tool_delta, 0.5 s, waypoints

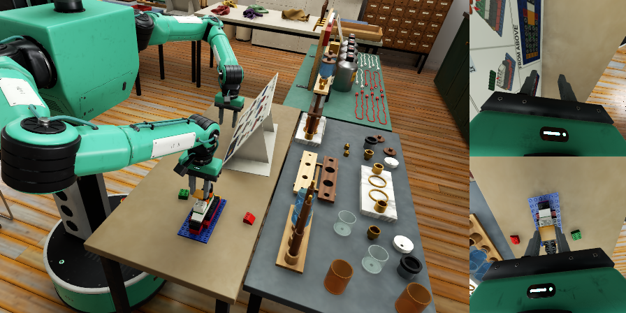R -55 616 654, -1 100 0, -95 -1 30, 31. L 20 642 1109, -2 100 -2, -95 -1 30, 45. Base. Camera 1475, 5 59 81, 100 -8 0

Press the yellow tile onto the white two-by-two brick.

R503497508500500500469 L500500500501499500500 B500500500
